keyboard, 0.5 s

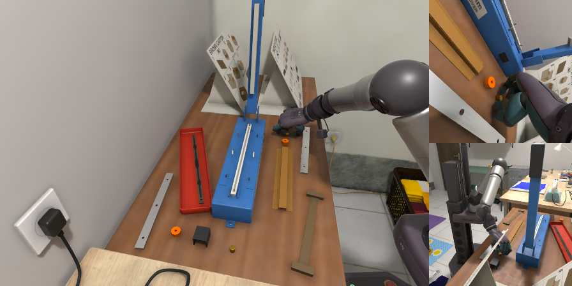R 250 592 848, 4 90 43, -98 -5 20, 9, tips 18 30 106, 18 64 108, 6 43 74, -10 40 66, -21 39 59. Base. Camera 596, -2 59 81, 100 4 0

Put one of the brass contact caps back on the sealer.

> x9 thumb 0 3 0 index 0 -6 0
